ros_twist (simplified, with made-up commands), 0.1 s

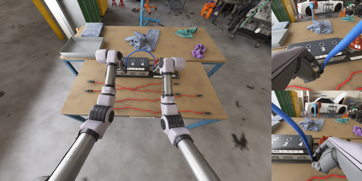R 728 -148 174, 9 52 -85, 94 -32 -10, 2, tips 14 35 124, 21 59 125, 5 45 63, -12 43 56, -28 40 51. L 728 84 175, -14 -47 -87, -97 -13 23, 0, tips 10 -36 124, 21 -54 126, 5 -45 63, -12 -43 56, -28 -40 51. Base. Head 0 59. Camera 228 0 697, 51 0 -86, 0 -100 0

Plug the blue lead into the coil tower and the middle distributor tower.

right_twist: {linear: {x: 0.005, y: 0.055, z: 0.084}, angular: {x: 0.61, y: 0.31, z: 0.05}}
right_gripper: {position: 0.000}
right_thumb: {thumb_x: 0.000, thumb_y: 0.000, thumb_z: 0.000}
right_index: {index_x: 0.000, index_y: 0.000, index_z: 0.000}
right_middle: {middle_x: 0.000, middle_y: 0.000, middle_z: 0.000}
right_ring: {ring_x: 0.000, ring_y: 0.000, ring_z: 0.000}
right_little: {little_x: 0.000, little_y: 0.000, little_z: 0.000}
left_twist: {linear: {x: 0.016, y: -0.105, z: 0.082}, angular: {x: -0.56, y: 0.31, z: -0.07}}
left_gripper: {position: 0.000}
left_thumb: {thumb_x: 0.000, thumb_y: 0.000, thumb_z: 0.000}
left_index: {index_x: 0.000, index_y: 0.000, index_z: 0.000}
left_middle: {middle_x: 0.000, middle_y: 0.000, middle_z: 0.000}
left_ring: {ring_x: 0.000, ring_y: 0.000, ring_z: 0.000}
left_little: {little_x: 0.000, little_y: 0.000, little_z: 0.000}
cmd_vel: {linear: {x: 0.000, y: 0.000}, angular: {z: 0.00}}
head: {pan: 0.00, tilt: 0.00}
